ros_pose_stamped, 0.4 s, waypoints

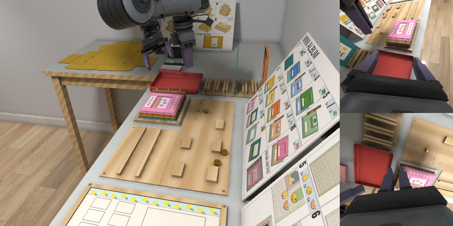R 374 -91 135, 10 -3 -99, -24 -97 0, 18. L 324 57 107, -14 -82 -55, -82 41 -40, 94. Base. Camera -50 -876 463, 34 79 -52, 90 -43 -5
right_pose: {position: {x: 0.3739, y: -0.0912, z: 0.1349}, orientation: {x: 0.991, y: -0.123, z: 0.053, w: 0.008}}
right_gripper: {position: 0.0179}
left_pose: {position: {x: 0.3239, y: 0.0574, z: 0.1067}, orientation: {x: 0.384, y: -0.793, z: 0.386, w: 0.272}}
left_gripper: {position: 0.0940}
base: {forward: 0.0000, left: 0.0000, turn_left: 0.000}

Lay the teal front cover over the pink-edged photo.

right_pose: {position: {x: 0.4539, y: -0.1104, z: 0.1756}, orientation: {x: 0.986, y: 0.110, z: 0.120, w: -0.033}}
left_pose: {position: {x: 0.3240, y: 0.0564, z: 0.1072}, orientation: {x: 0.382, y: -0.797, z: 0.385, w: 0.267}}
base: {forward: -0.0001, left: -0.0004, turn_left: 0.000}
